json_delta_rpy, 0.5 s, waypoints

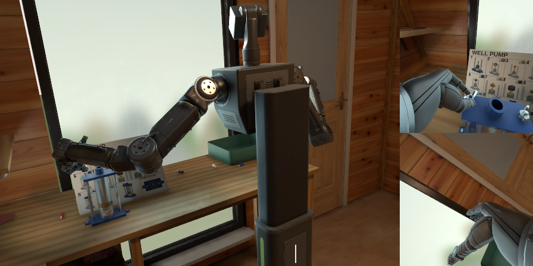R 399 -432 472, 75 65 12, 66 -74 -16, 81, tips 13 -10 103, 18 89 104, 3 90 105, -11 90 102, -24 88 86. L 363 616 239, 32 -56 -77, -87 -49 0, 4, tips 13 -28 105, 13 -50 105, 6 -38 53, -8 -36 47, -18 -35 43. Base. Camera -877 753 656, 85 -46 -26, -50 -86 -8

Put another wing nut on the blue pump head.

{"right": {"position": {"x": 0.2, "y": 0.2, "z": 0.0}, "rotation": {"roll": 0.1, "pitch": 0.0, "yaw": 0.0}}, "left": {"position": {"x": 0.3, "y": -0.5, "z": -4.6}, "rotation": {"roll": -0.1, "pitch": -0.1, "yaw": 0.0}, "grip": 0.00, "thumb": {"thumb_x": 0.6, "thumb_y": -11.9, "thumb_z": -3.9}, "index": {"index_x": 1.9, "index_y": 10.9, "index_z": -3.5}, "middle": {"middle_x": 0.0, "middle_y": 0.0, "middle_z": -0.1}, "ring": {"ring_x": -0.1, "ring_y": 0.1, "ring_z": 0.3}, "little": {"little_x": 0.3, "little_y": 0.1, "little_z": 0.6}}, "base": {"forward": 0.0, "left": -0.1, "turn_left": 0.0}}
